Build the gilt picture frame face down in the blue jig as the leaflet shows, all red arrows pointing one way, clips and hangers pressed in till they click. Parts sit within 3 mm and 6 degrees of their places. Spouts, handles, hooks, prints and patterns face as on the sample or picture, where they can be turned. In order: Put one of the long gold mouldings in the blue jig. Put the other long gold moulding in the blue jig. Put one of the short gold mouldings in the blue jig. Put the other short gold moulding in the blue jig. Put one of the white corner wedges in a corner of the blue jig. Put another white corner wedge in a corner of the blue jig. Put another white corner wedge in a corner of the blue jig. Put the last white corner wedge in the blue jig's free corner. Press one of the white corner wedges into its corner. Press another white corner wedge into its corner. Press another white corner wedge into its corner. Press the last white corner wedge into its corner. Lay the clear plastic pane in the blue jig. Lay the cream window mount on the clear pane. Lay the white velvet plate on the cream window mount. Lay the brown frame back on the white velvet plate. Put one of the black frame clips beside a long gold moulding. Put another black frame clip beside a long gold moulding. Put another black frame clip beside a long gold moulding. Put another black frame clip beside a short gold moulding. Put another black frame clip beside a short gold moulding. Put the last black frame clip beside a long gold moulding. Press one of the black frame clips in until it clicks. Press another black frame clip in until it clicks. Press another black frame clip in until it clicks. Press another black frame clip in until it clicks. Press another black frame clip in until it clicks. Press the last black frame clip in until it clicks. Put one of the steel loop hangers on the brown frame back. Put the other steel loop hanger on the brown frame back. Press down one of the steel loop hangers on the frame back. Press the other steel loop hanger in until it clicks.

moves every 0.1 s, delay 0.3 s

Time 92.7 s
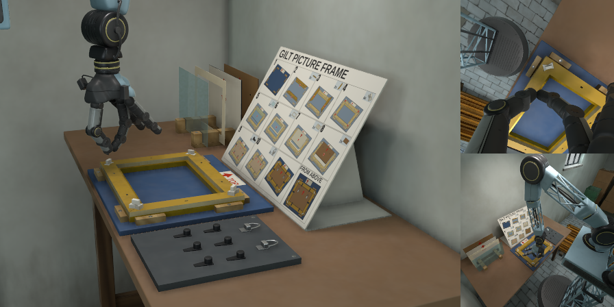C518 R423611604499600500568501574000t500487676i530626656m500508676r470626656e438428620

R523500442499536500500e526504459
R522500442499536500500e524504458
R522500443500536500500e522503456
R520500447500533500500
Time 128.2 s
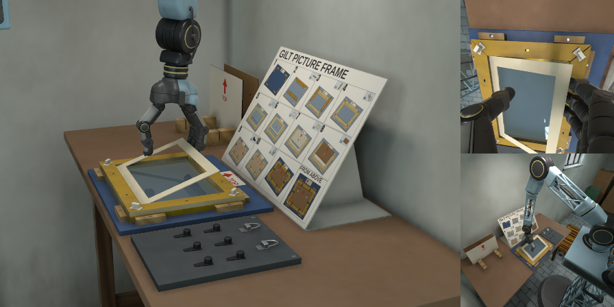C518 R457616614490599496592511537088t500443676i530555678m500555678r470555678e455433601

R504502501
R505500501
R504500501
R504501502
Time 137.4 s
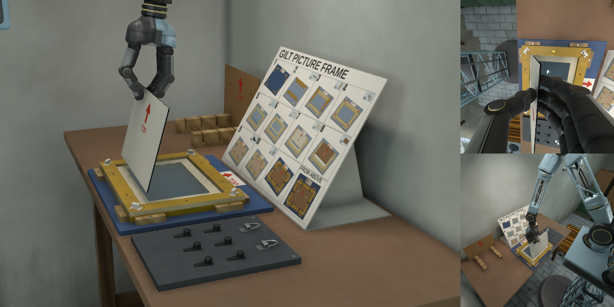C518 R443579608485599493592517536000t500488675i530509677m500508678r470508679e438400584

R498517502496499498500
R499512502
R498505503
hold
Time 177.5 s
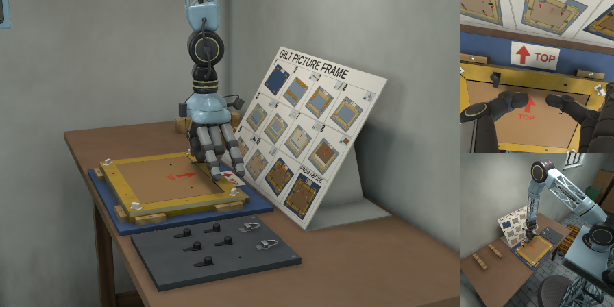C518 R479621596499600499545500411029t500473658i530624657m500525660r470625657e462437592

R508502432500503499500
R508502432500503499500
R508503433500503500500
R507505438500503500500
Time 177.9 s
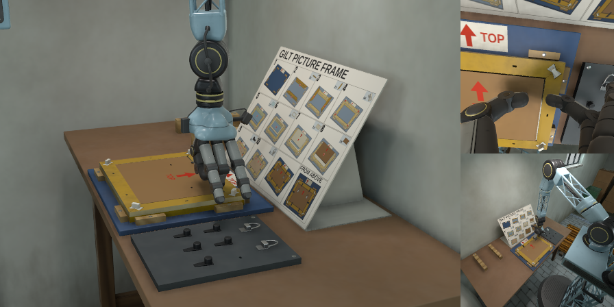C518 R483622568499600500541500409029t500473658i530625657m500525660r470625657e470438567

R505510454
R503514473
R502511490
hold
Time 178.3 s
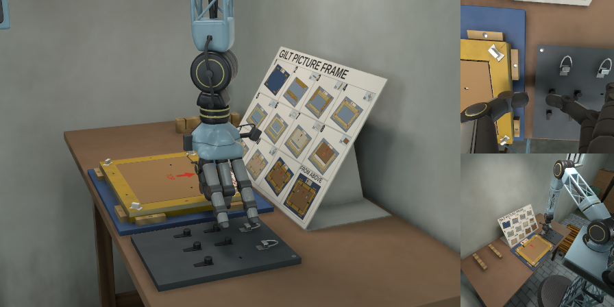C518 R486624541499600500538501407029t500473658i530625657m500525660r470625657e472439542

hold
hold
hold
R500506501500501500500
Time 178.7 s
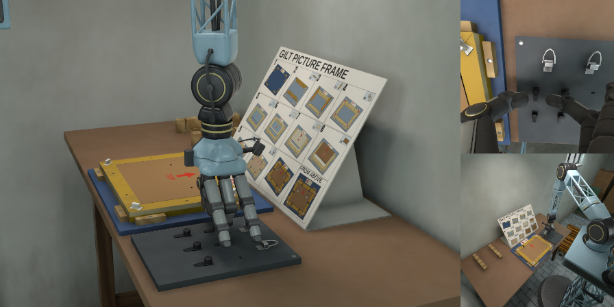C518 R487628534499600500537501407029t500473658i530625657m500525660r470625657e473444536

R500512502
R500515502500501500500
R500512501
R499507500
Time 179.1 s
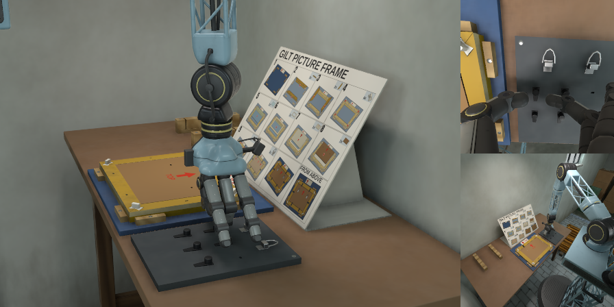C518 R487628534499600500537500407029t500473658i530625657m500525660r470625657e473444536

hold
hold
Rt500503500m500498500
Rt500505500m500495500
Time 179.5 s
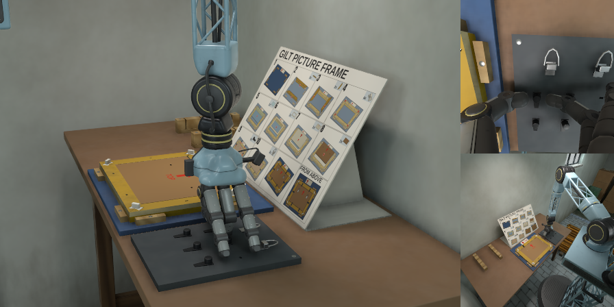C518 R487633535499600500536500407028t500473658i530625657m500524660r470625657e475449536

hold
Rt500504500m500495500
Rt500503500m500495500
Rt500503500m500495500
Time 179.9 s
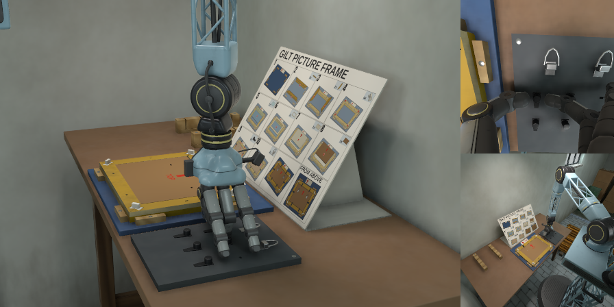C518 R487633535499600500536500407022t500476658i530625657m500522660r470625657e475449536

Rt500503500m500495500
Rt500504500m500495500
Rt500499500m500499500
Rt500502498i500498502m500496498r500499501
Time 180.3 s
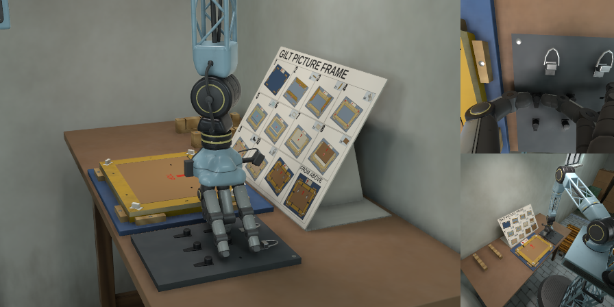C518 R487633535499600500536500407013t500479658i530625657m500516660r470625657e475449536

R500500500t500505497i500493506m500491495r500495504
Rt500508496i500493506m500488493r500492507
R500496500t500507496i500492506r500493506
R500487500t500508496i500492506m500487493r500492506
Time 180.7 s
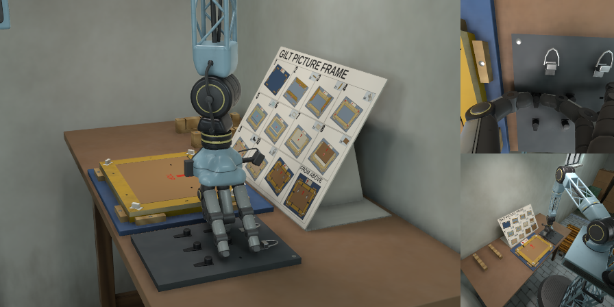C518 R487633535499600500536500407011t500480658i530624658m500514660r470624658e475449536

R500479505i500492506r500491506
R501476517i500492505r500493505
R501479533i500492505r500492505
R503484552i500492505r500492505
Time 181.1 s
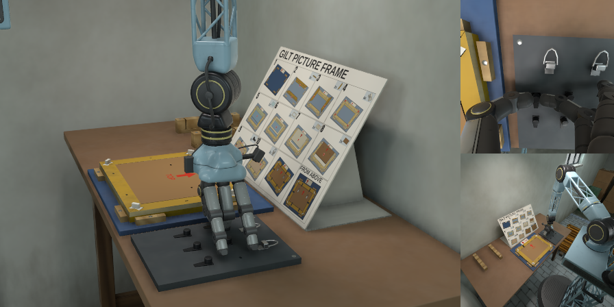C518 R487630535499600500536500407009t500481657i530614666m500513659r470614666e474447536

R504489565i500492505
R503492571500499500500i500493504r500495503
R503493570
R503492568e488495554
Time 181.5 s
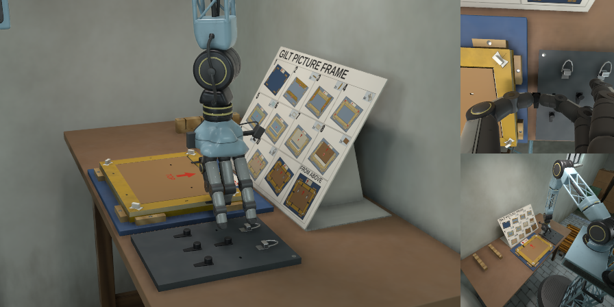C518 R488622550500600500536500407008t500481657i530604672m500513659r470604672e472439547

R503495560e489498545
R502503543e494505533
R502508525e498509520
R501506510501500500500e500506508
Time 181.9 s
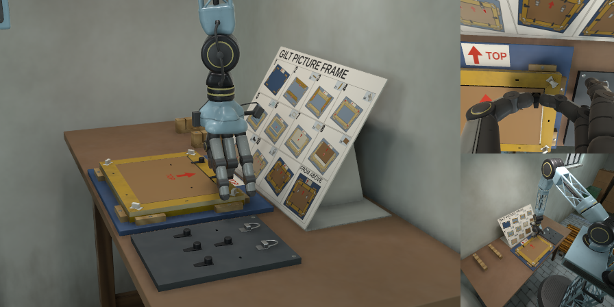C518 R489619578500600500536500407008t500481657i530599675m500513659r470601674e468436573

Re501502500
R499500499
hold
Ri500508496r500505497
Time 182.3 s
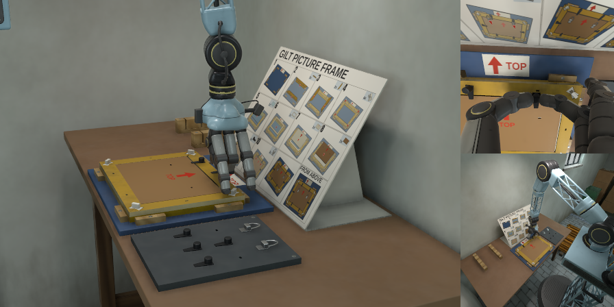C518 R489621588500600500536500407008t500481657i530599675m500513659r470601674e466439583

Ri500508495r500508495
Ri500508495r500508495
Ri500508495r500508495
Ri500508495r500508495
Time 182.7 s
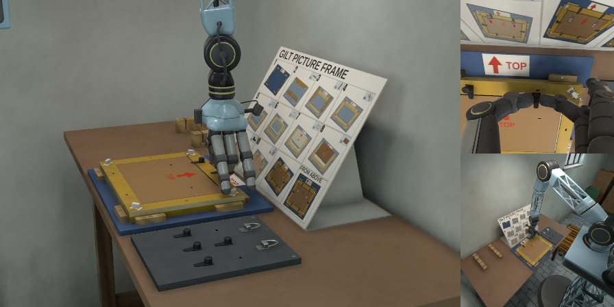C518 R489621587500600500537501407008t500481657i530603673m500513659r470603673e466439582

Ri500508494r500508494
Ri500507495
Ri500507494r500503498
hold
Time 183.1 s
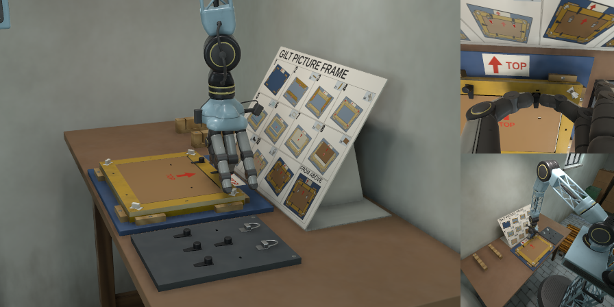C518 R489621587500600501537501407008t500481657i530612667m500513659r470614666e466439582

hold
R501506499
R501512498500501500500
R501514498
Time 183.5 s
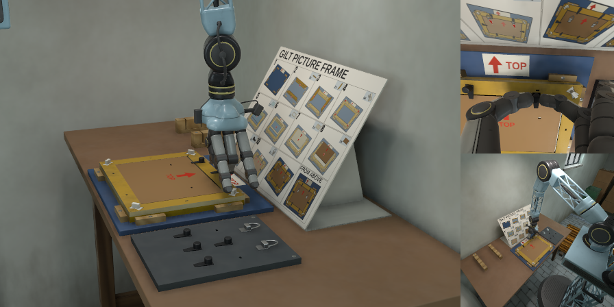C518 R489621587500600501537501407008t500481657i530616664m500513659r470615665e466439582

R501510499
R499505500
hold
R500500500
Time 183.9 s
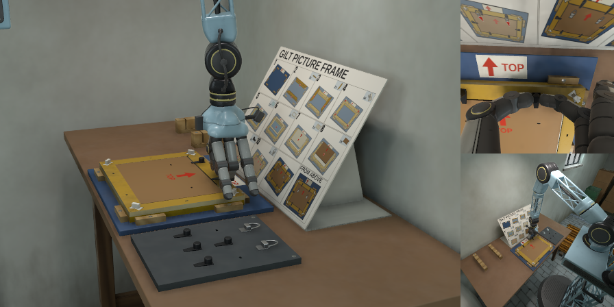C518 R490626587499600501536501407008t500481657i530615665m500513659r470616665e468442582

hold
Rt500506497i500503498m500490495
R500501500t500502499i500501499m500496498r500501499
Rt500499500i500501500m500500501r500501500
R500501500m500501500
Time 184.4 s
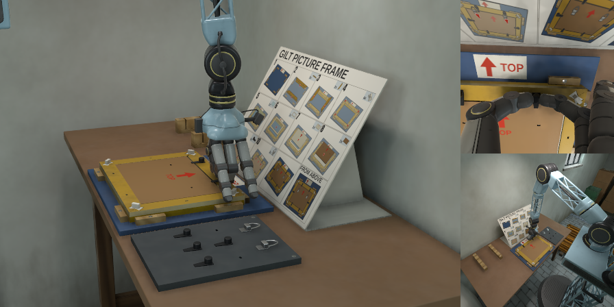C518 R489626587500600501536501407008t500481657i530615665m500513659r470616665e468443582

Rt500499500i500501499r500501499
Ri500499501m500501499r500500501
Rt500497500i500497502m500503500r500501500
Rt500492500i500503498m500509500r500502498
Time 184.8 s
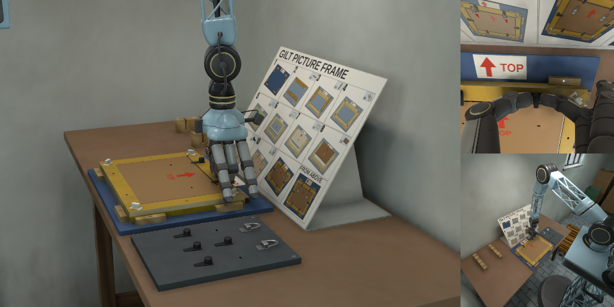C518 R489627587500600501536501407011t500480658i530614665m500515660r470616665e468444582

R500498500t500490500i500508494m500510500r500505495
R500489497t500495500i500509492m500507500r500507494
R499480490500501500500t500499500i500506494m500503500r500506495
R497482469500503500500i500504496r500504497
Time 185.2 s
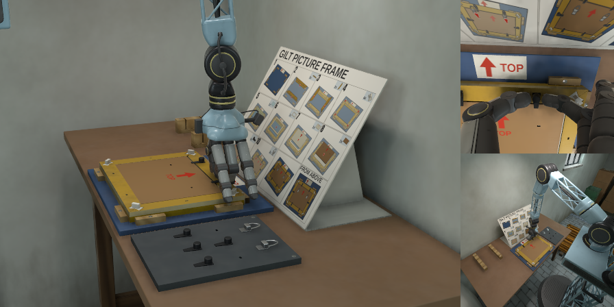C518 R489627587500600501536501407021t500475658i530616665m500520660r470617664e468444582

R496491447500504500500i500503497r500502498
R496499433500505500500
R496502430500506500500
R495503431500506500500i500501500
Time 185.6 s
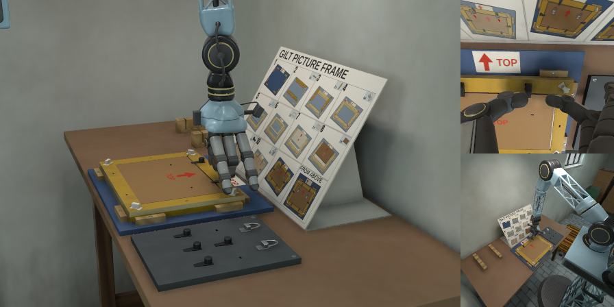C518 R489621579500600500533500406029t500472657i530623658m500525660r470624657e467438578

R495503431500505501500t500501500r500503497
R495503431500505501500r500503497
R495503431499506500500
R495503431499506500500r500503497
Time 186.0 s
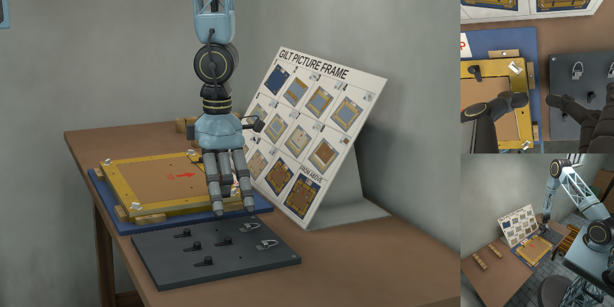C518 R487621551500600501526501403029t500473657i530625656m500525660r470620661e471437554

R495503432500505500500r500503497
R495503432500505500500r500503497
R496504437500505500500r500503497
R497509454499504500500
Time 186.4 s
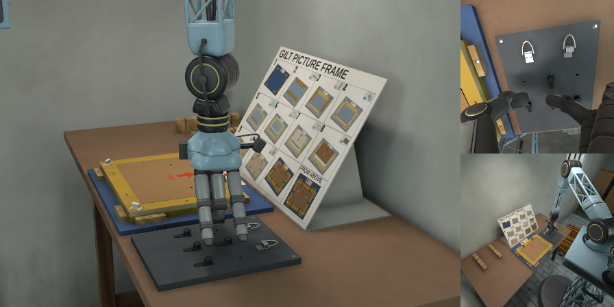C518 R486623523500600500519500402028t500473657i530625657m500525660r470618663e471438530

R498514474
R499511490499501500500
Rr500506495
hold
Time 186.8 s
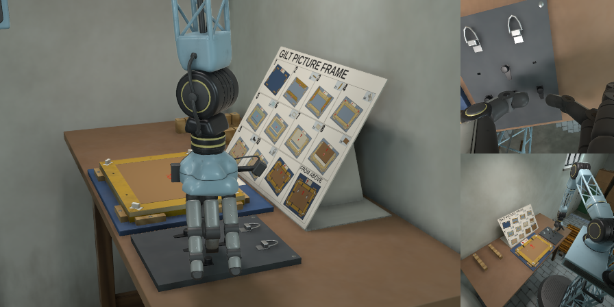C518 R485626500500600500512500401028t500473658i530625657m500525660r470616665e467441509

hold
Rr500505496
Rr500505496
Rr500505496
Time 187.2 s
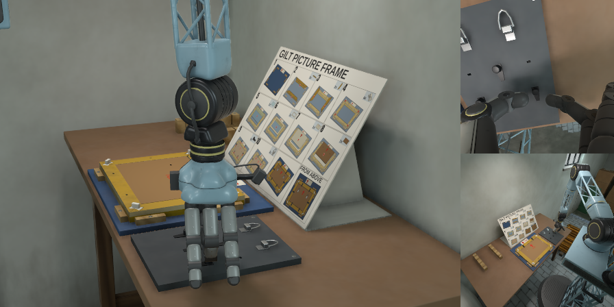C518 R484627499499600500512500401028t500473658i530625657m500525660r470618663e467444507

R501500501r500504496
hold
hold
hold
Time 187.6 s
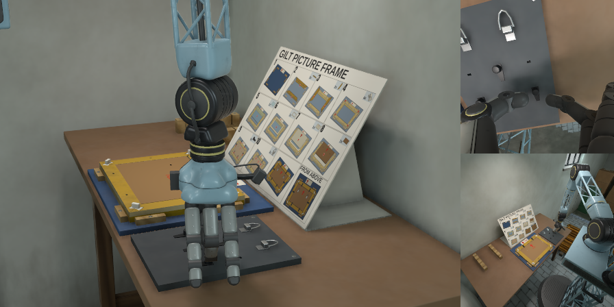C518 R484627499500600500512500401028t500473658i530625657m500525660r470622659e467444507

R499506501
R498513501501500500500
R498515501
R499512500
R500507500
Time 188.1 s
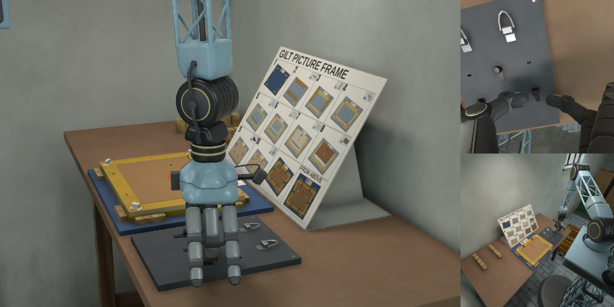C518 R485628499500600500512500401028t500473658i530625657m500525660r470624657e468445507

hold
R500500500
hold
Rt500501500m500499500
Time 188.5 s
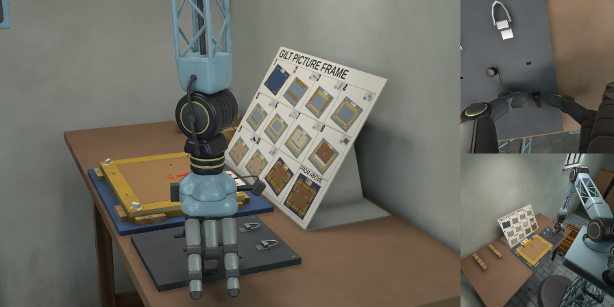C518 R484633500499600501512501401028t500473658i530625657m500525660r470624657e469449506

Rt500505500m500495500
hold
Rm500495500
Rt500503500m500495500
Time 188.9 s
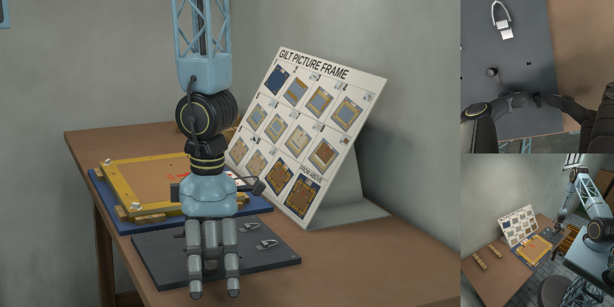C518 R484633500500600501512501401027t500474658i530625657m500524660r470624657e469449506

Rm500495500
Rt500503500m500495500
Rt500504500m500495500
Rt500504500m500495500
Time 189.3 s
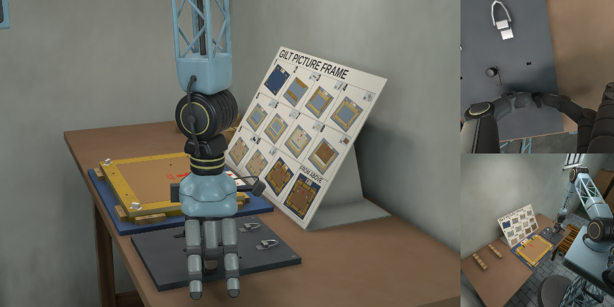C518 R484633500500600501512501401016t500478658i530625657m500518660r470624657e469449506

Rt500500499m500498499
Rt500503497i500497503m500493496r500495505
Rt500506496i500493506m500489493r500493506
R500499500t500507496i500491508m500488493r500493506
